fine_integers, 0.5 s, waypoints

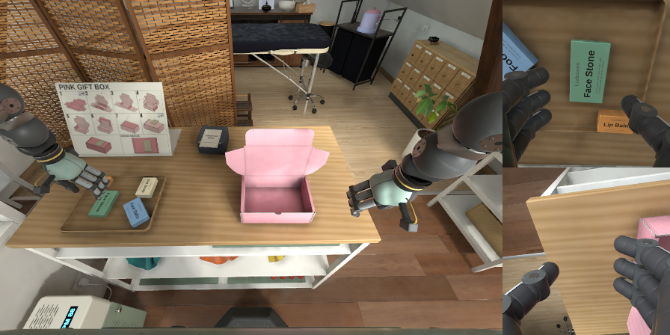R 400 -310 1034, 18 0 -98, 3 100 1, 53, tips 0 -36 145, 23 34 146, 0 34 146, -23 34 146. L 497 523 969, 0 0 -100, 4 100 0, 68, tips 0 44 145, 23 -43 147, 0 -43 147, -23 -42 147. Base. Head 0 49. Camera 131 0 1490, 66 0 -75, 0 -100 0
40034,-31038,103353,403,29588,70,5258,0,-3584,14466,2303,3437,14624,0,3444,14644,-2303,3436,14634,49658,52305,96931,-653,-31385,-1,6844,0,4363,14519,2303,-4294,14687,0,-4252,14686,-2303,-4213,14685,0,0,0,-5,8485

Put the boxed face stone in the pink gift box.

40093,-30979,103331,400,29590,60,5245,0,-3593,14458,2303,3453,14627,0,3474,14648,-2303,3471,14638,50324,52438,91838,-656,-31347,-4,6961,0,4406,14520,2303,-4321,14691,0,-4261,14675,-2303,-4212,14659,-4,-5,2,11,8475
